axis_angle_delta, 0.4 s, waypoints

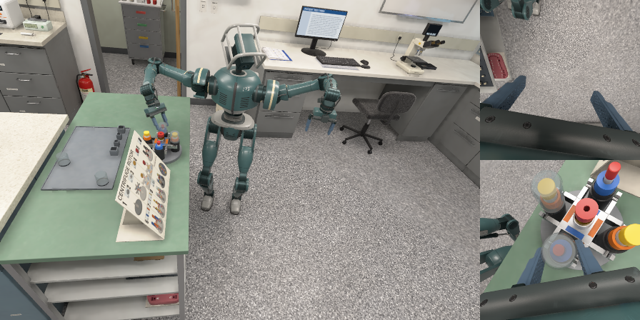R 313 -376 128, 29 44 -85, 83 -56 0, 51. L 335 473 285, 0 0 -100, 0 100 0, 110. Base. Camera 1545 81 1034, -76 1 -65, -10 99 13

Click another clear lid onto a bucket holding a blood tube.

right position: 0.1 0.3 -1.3; rotation: -0.90 0.44 0.02 0.9; gripper: 4.1
